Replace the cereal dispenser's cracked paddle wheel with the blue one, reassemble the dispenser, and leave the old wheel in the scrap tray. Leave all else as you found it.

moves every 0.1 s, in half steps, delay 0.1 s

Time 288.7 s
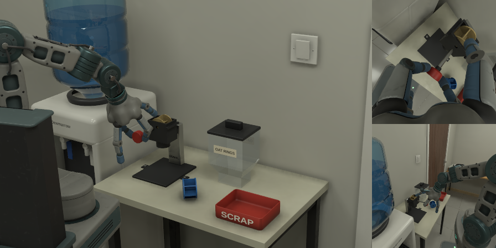C521 R455676679526589538584499445030t500477656i598500656m500526657r403500656e380588625

R488504489481462494500t500514494m500472484
R486510490478454493500t500513494m500473485
R484516491475448493500m500474486
R481524496474444494500t500513494m500475486
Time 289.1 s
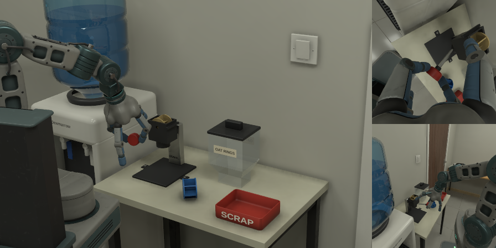C521 R451678676520593531596488475031t500475657i598500656m500525657r403500656e381588625

R482530503475444495500m500476487
R485536506477444499500
R485542510478442500500t500513495
R487546514478440500500
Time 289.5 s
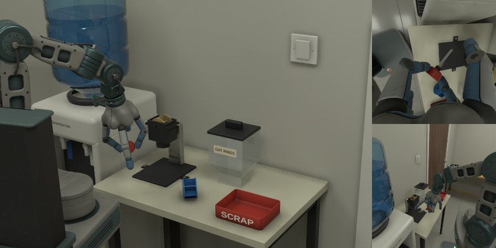C521 R447685676511597520597485519031t500475657i598500656m500525657r403500656e388588629

R490550517480440502500
R494550519483442504500m500477488
R497548517485446506500
R498542511486450505500
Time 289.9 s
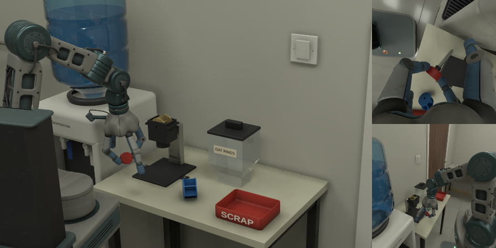C521 R445694679503599511582491557031t500474657i598500656m500524656r403500656e395590635

R498536508491458504500
R499532506493468505500
R501534502497482502500
R500538500498492501500
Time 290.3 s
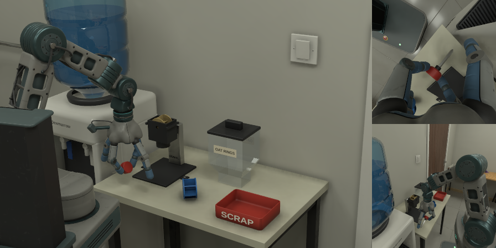C521 R445704681497600502559500581031t500474657i598500656m500524656r403500656e404594644

R502536499t500514494m500478489
R505530497
R507526495
R507524495t500513494m500479490
